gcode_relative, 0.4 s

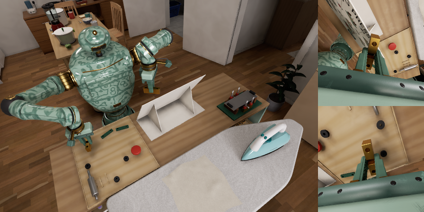R 506 -247 150, -2 2 -100, -26 -97 -2, 18. L 524 129 334, 0 0 -100, 75 -66 0, 18. Base. Camera 1129 -139 889, -62 31 -72, 50 86 -6

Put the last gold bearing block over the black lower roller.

T1 G91 G1 X5.6 Y46.3 Z77.9 A-1.0 B-0.5 C-13.8 S0.0
T2 G91 G1 X0.0 Y0.0 Z0.0 A0.0 B0.0 C0.0 S0.2
